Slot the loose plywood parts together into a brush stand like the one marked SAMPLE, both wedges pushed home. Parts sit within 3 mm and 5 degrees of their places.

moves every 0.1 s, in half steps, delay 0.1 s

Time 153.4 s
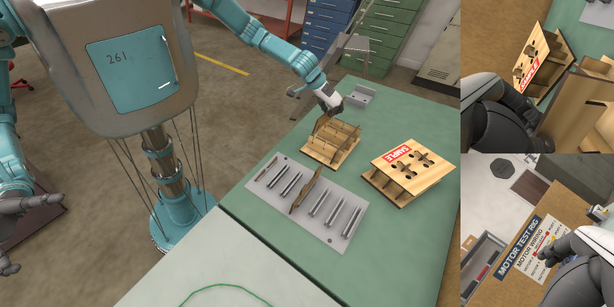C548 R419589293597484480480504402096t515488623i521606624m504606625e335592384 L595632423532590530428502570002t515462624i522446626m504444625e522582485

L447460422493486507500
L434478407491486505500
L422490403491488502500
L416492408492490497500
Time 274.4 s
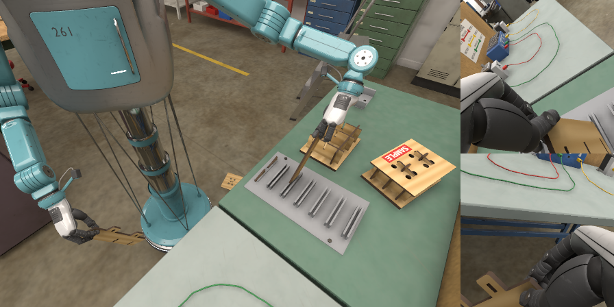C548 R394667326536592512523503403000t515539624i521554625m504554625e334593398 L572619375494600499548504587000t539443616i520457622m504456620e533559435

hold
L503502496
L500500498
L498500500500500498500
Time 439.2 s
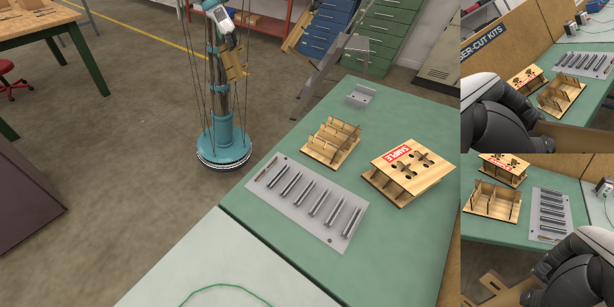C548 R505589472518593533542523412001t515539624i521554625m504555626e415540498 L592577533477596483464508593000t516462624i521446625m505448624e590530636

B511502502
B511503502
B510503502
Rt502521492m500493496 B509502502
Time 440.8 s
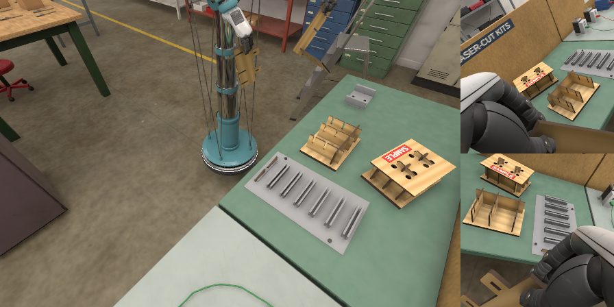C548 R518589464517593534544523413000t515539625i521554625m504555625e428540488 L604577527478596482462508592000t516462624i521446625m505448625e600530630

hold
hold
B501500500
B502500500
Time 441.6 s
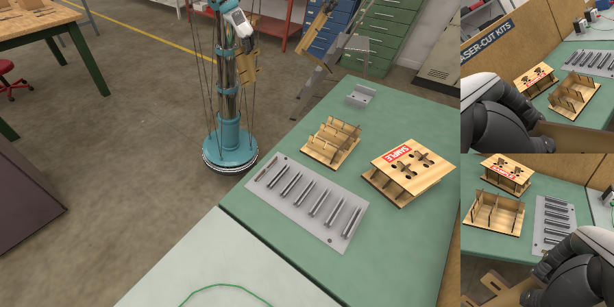C548 R519589463517593534544523413000t515539625i521554625m504555625e429540488 L605577526478596482462508592000t516462624i521446625m505448625e601530630

B503501501
B503501500
B503500500
B504500501
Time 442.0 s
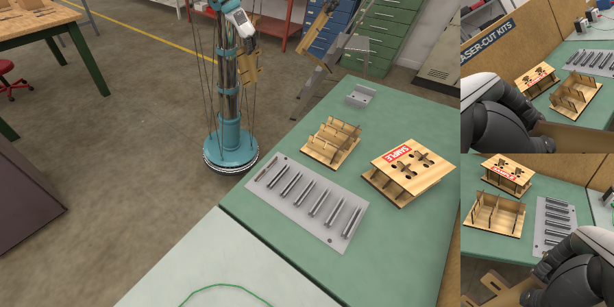C548 R521589463517593534544523413000t515539625i521554625m504555625e430540487 L606577526478596482462508592000t516462624i521446625m505448625e602530629

B504501501
B504501501
B504501501
B505501501
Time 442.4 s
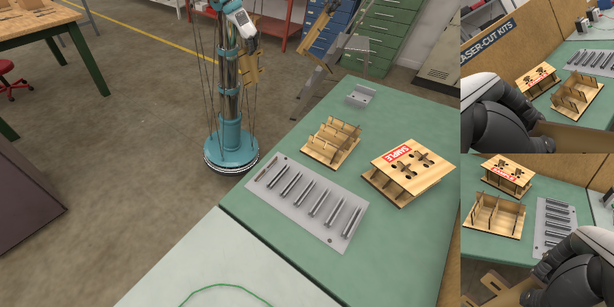C548 R522589462517593534544523413000t515539625i521554625m504555625e432540486 L608577525478596482462508592000t516462624i521446625m505448625e603530629

B505501501
B505501501
B505501501
B505501501
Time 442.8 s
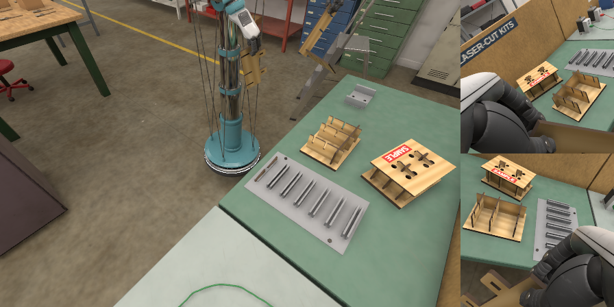C548 R524589461517593534545523414000t515539625i521554625m504555625e434540484 L610577524478596482461508592000t516462624i521446625m505448625e605530628

B505501501
B505501501
B505501501
B505501501
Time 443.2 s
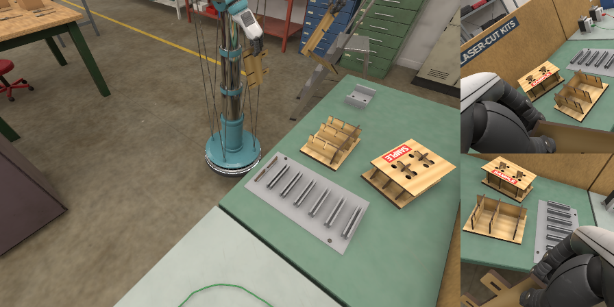C548 R526589459517593534545523414000t515539625i521554625m504555625e436540483 L612577523478596482461508592000t516462624i521446625m505448625e607530627

B506502501
B506502501
B505501501
B505501501
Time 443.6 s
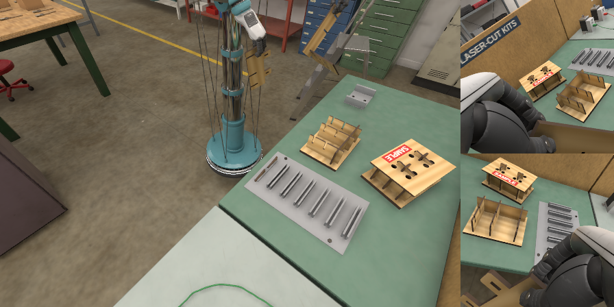C548 R529589458517593534545523414000t515539625i521554625m504555625e438540481 L614577522478596482461508592000t516462624i521446625m505448625e609530626

B505501501
B505501501
B504501501
B504501501
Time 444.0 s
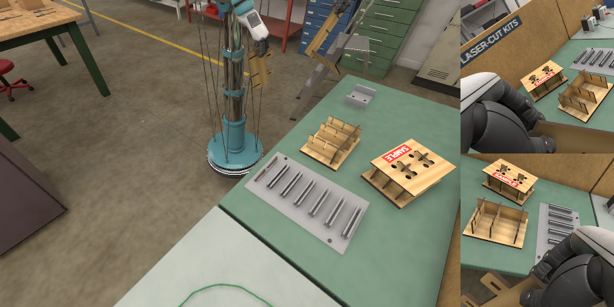C548 R531589457517593534545523414000t515539625i521554625m504555625e440540480 L616577521478596482461508592000t516462624i521446625m505448625e610530625

Lt501480492 B504501501
B504501501
B504501501
B504500500
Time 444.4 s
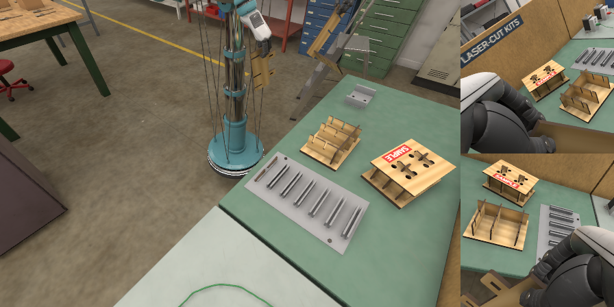C548 R533589456517593534546523414000t515539625i521554625m504555625e442540479 L618577521478596482460508591000t516462624i521446625m505448625e612530624

B503500500
B503501501
hold
B502500500
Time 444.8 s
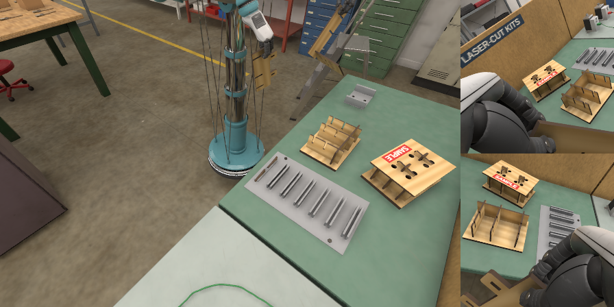C548 R534589455517593534546523414000t515539625i521554625m504555625e444540478 L619577520478596482460508591000t516462624i521446625m505448625e613530623

B502500500
hold
B501501501
hold
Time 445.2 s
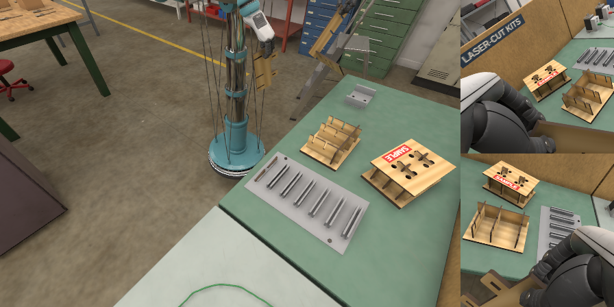C548 R535589455517593534546523414000t515539625i521554625m504555625e444540477 L619577520478596482460508591000t516462624i521446625m505448625e613530623

B501500500
B502500500
B511502502
B525505505
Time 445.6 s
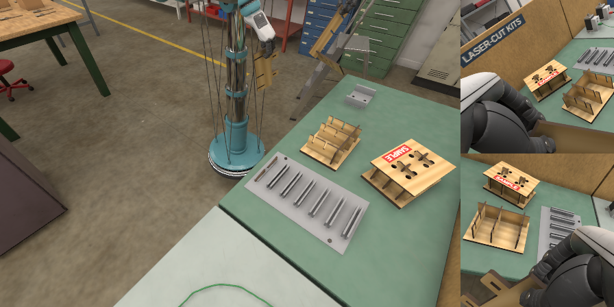C548 R536589455516593534546523414000t515539625i521554625m504555625e445540477 L620577520478596482460508591000t516462624i521446625m505448625e614530623

B539509508
B548511510
B550511510
B545510508
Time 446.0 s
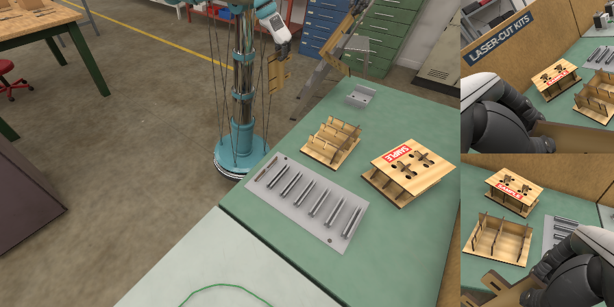C548 R551589447516593534548523415000t515539625i521554625m504554625e460540467 L634577514479596481458508590000t516462624i521446625m505448625e625530617

B532507506
B515504503
hold
hold
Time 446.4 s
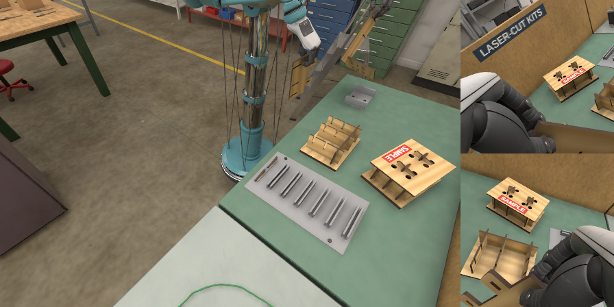C548 R567589439515593535549524416000t515539625i521554625m504555625e475540458 L649578507479596481456508590000t516462624i521446625m505448625e637530611

hold
hold
hold
hold
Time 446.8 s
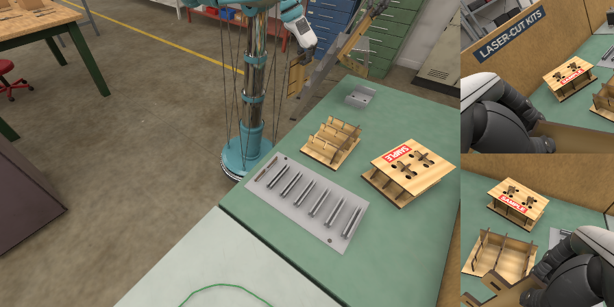C548 R565589440515593535549523416000t515539625i521554625m504555625e474540459 L647577509479596481456508590000t516462624i521446625m505448625e637530612

hold
hold
hold
hold
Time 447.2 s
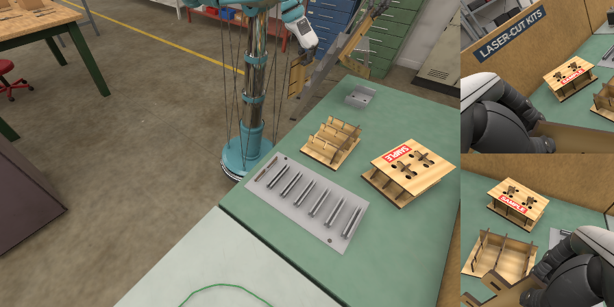C548 R566589440515593535549523416000t515539625i521554625m504555625e474540459 L647577509479596481456508590000t516462624i521446625m505448625e637530611

hold
Rt503521491
hold
hold
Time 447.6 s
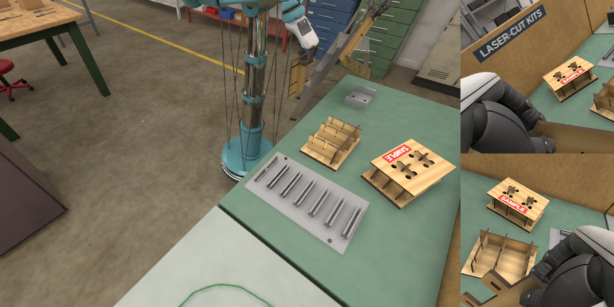C548 R566589440515593535549523416000t515539625i521554625m504555625e474540459 L648577508479596481456508590000t516462624i521446625m505448625e637530611

hold
hold
hold
hold
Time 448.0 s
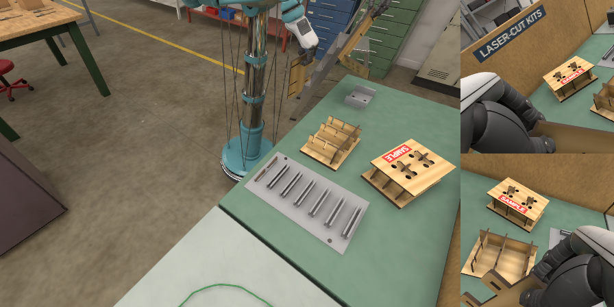C548 R566589440515593535549523416000t515539624i521554625m504554625e474540459 L647577508479596481456508590000t516462624i521446625m505448625e637530611

hold
hold
hold
Lm499507496
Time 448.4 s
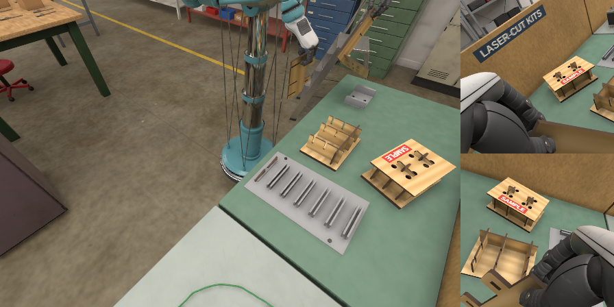C548 R566589440515593535549523416000t515539624i521554625m504554625e474540459 L647577508479596481456508590000t516462624i521446625m505448625e637530611

hold
hold
Lm501505497
hold
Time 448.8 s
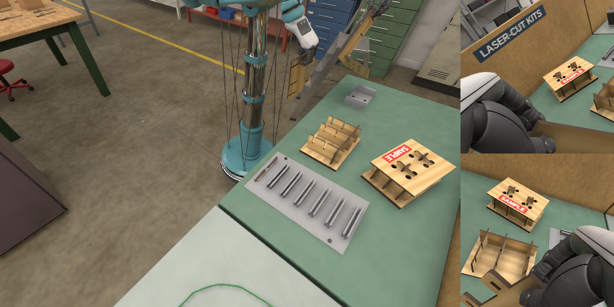C548 R566589440515593535549523416000t515539624i521554625m504554625e474540459 L647577508479596481456508590000t516462624i521446625m503448624e637530611

hold
hold
hold
hold
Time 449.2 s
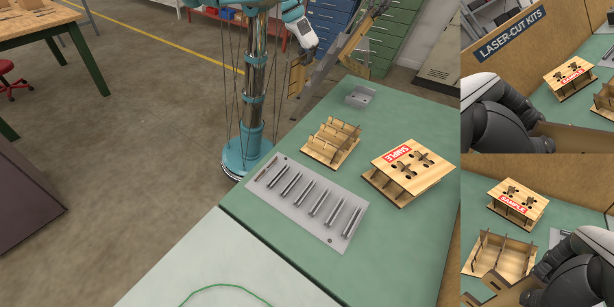C548 R566589440515593535549523416000t515539624i521554625m504554625e474540459 L647577508479596481456508590000t516462624i521446625m504447625e637530611

hold
hold
hold
hold
